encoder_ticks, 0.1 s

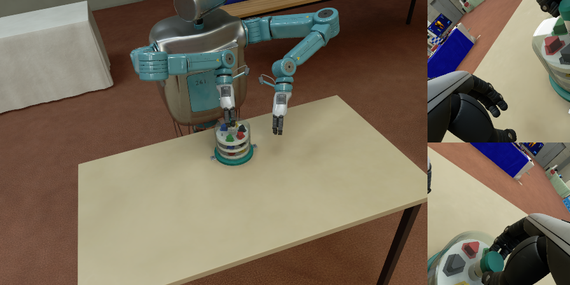R joints 123 8 -102 122 78 -98 137, 413 -25 159, 0 1 -100, 90 -44 0, 26, tips 14 25 124, 24 66 125, 6 66 124. L joints 116 50 -113 126 60 -50 57, 483 135 110, 0 0 -100, -85 53 0, 29, tips 15 -24 124, 24 -69 125, 7 -69 125. Torso joints 233. Base. Camera 1399 -414 941, -74 23 -64, 38 92 -10
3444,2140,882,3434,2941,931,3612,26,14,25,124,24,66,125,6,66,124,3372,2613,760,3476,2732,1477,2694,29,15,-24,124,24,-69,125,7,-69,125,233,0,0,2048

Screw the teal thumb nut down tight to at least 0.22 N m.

3463,2051,844,3292,3111,881,3826,11,18,46,118,23,58,123,6,60,122,3366,2611,757,3471,2726,1482,2695,30,15,-25,124,24,-69,125,7,-69,125,236,0,0,2048
